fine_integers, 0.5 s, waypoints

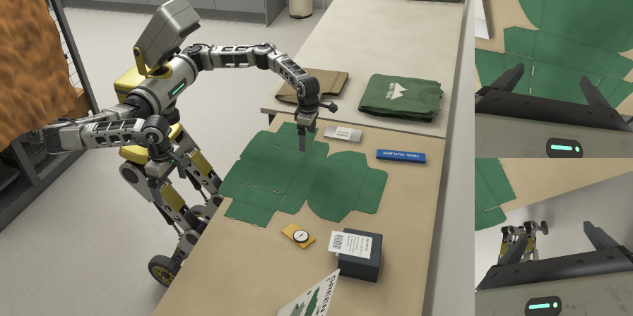R 345 -409 1035, 0 0 -100, 0 -100 0, 110. L 576 89 912, 0 -4 -100, 5 -100 4, 110. Base. Camera 1006 -1095 1889, -40 65 -64, 89 45 -10
34464,-40901,103487,31414,-1,1,11000,57632,8889,91160,30962,800,46,11000,0,0,0

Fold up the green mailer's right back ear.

41585,-44853,97017,30370,6027,5614,11000,57656,9613,91142,31440,416,-7,11000,0,0,-4
